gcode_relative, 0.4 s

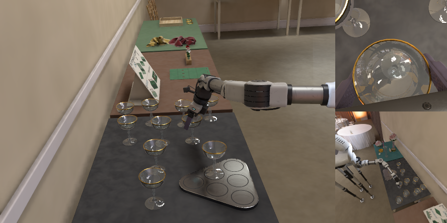R 787 -449 102, 33 -18 -93, -49 -87 -1, 93. Base. Camera 909 950 826, -1 -90 -43, -100 4 -6

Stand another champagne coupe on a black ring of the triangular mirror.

G91 G1 X-31.5 Y18.0 Z33.4 A0.0 B0.0 C1.5 S85.0
